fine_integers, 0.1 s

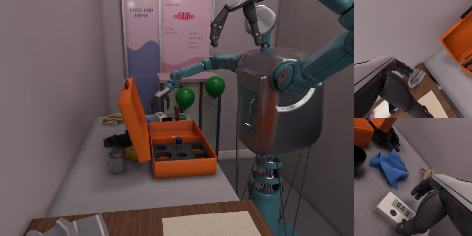R 492 -484 880, 0 0 -100, 98 19 0, 70, tips 15 4 124, 21 89 125, 4 89 125. L 372 428 1315, 0 0 -100, -100 0 0, 96, tips 15 12 123, 21 -106 124, 4 -106 125. Base. Camera 626 1099 1340, -14 -94 -31, -99 15 0
49150,-48396,87952,19993,24233,-27,7013,1512,419,12418,2101,8943,12529,409,8920,12535,37227,42822,131513,22200,-22212,-34,9600,1513,1195,12311,2122,-10562,12426,412,-10615,12531,0,0,0

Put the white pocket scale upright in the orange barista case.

49117,-48492,85552,19985,24225,-30,7030,1511,396,12414,2093,8968,12515,412,8939,12537,37238,42819,131509,22199,-22212,-36,9600,1511,1194,12311,2122,-10562,12426,412,-10615,12531,-4,-10,0
